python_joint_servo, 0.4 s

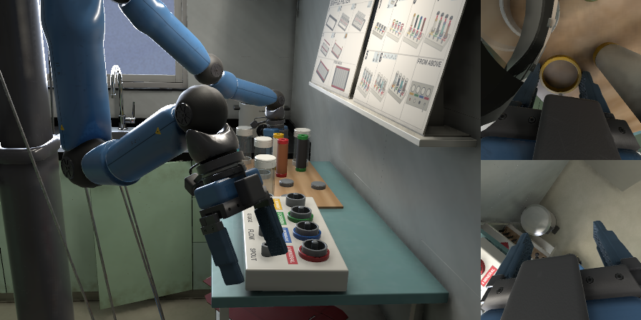R joints 42 -5 127 -1 -93 1, 376 -486 178, 34 -32 -88, -68 -73 0, 94. L joints 35 44 31 6 -73 -80, 565 531 24, 8 -7 -99, -68 -73 0, 61. Torso joints 800. Base. Camera 310 -1028 486, 7 96 -28, 100 -7 2
right.servo_j([0.734, -0.086, 2.208, -0.009, -1.631, 0.010])
right.gripper.move(0.094)
left.servo_j([0.615, 0.760, 0.539, 0.103, -1.277, -1.395])
left.gripper.move(0.061)
torso.move(0.800)
base.move(0.000, 0.000, 0.000)

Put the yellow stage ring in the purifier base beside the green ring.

right.servo_j([0.736, -0.087, 2.209, -0.008, -1.631, 0.009])
left.servo_j([0.617, 0.687, 0.787, 0.106, -1.444, -1.381])
left.gripper.move(0.056)
